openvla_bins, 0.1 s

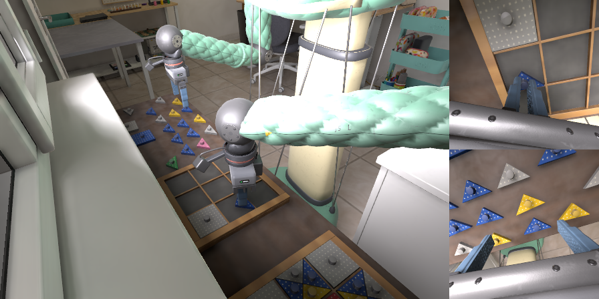R -166 -197 987, 7 79 61, -42 -53 74, 110. L 41 113 619, 7 79 60, -9 -60 80, 12. Base. Camera 502, -7 -79 -60

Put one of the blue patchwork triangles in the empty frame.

128 128 128 128 128 128 255 128 129 129 128 128 128 1 128 128 128
